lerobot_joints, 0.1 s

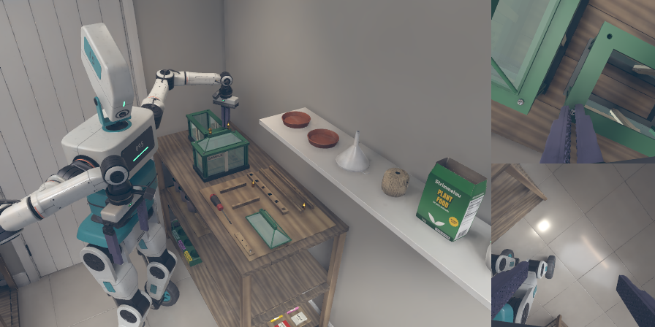R joints 159 73 -130 119 -62 105 -137, 320 -349 342, 0 0 -100, 0 -100 0, 128. L joints 68 111 -77 79 -81 86 -129, 203 703 172, -3 -2 -100, -99 14 2, 8. Torso joints 396. Base. Camera 888 -999 1159, -26 79 -56, 95 32 0
{"right_j1.pos": 158.7, "right_j2.pos": 73.2, "right_j3.pos": -129.7, "right_j4.pos": 119.4, "right_j5.pos": -61.7, "right_j6.pos": 105.3, "right_j7.pos": -136.5, "right_grip.pos": 100, "left_j1.pos": 67.8, "left_j2.pos": 111.1, "left_j3.pos": -76.9, "left_j4.pos": 79.4, "left_j5.pos": -80.5, "left_j6.pos": 86.0, "left_j7.pos": -129.4, "left_grip.pos": 6, "t1.pos": 395.7, "forward.pos": 0.0, "left.pos": 0.0, "turn_left.pos": 0.0}

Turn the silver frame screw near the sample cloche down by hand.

{"right_j1.pos": 158.7, "right_j2.pos": 73.0, "right_j3.pos": -129.6, "right_j4.pos": 119.2, "right_j5.pos": -61.6, "right_j6.pos": 105.4, "right_j7.pos": -136.5, "right_grip.pos": 100, "left_j1.pos": 69.1, "left_j2.pos": 110.4, "left_j3.pos": -77.1, "left_j4.pos": 78.8, "left_j5.pos": -81.3, "left_j6.pos": 87.3, "left_j7.pos": -154.4, "left_grip.pos": 18, "t1.pos": 394.3, "forward.pos": 0.0, "left.pos": 0.0, "turn_left.pos": 0.0}
